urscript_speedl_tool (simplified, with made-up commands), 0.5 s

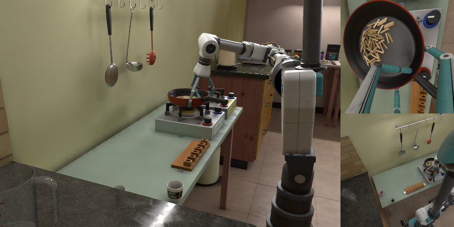R 131 416 1477, -17 96 22, 58 28 -77, 101, tips 0 37 172, 58 32 199, -59 32 200. Camera 1357, 0 31 95, 100 -1 0

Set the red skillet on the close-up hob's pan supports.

speedl(in_tool([-0.001, 0.002, 0.002, 0.00, 0.00, 0.00]), a=5)
rq_move(129)
set_thumb([0.000, 0.000, 0.000])
set_index([0.000, 0.000, 0.000])
set_middle([0.000, 0.000, 0.000])
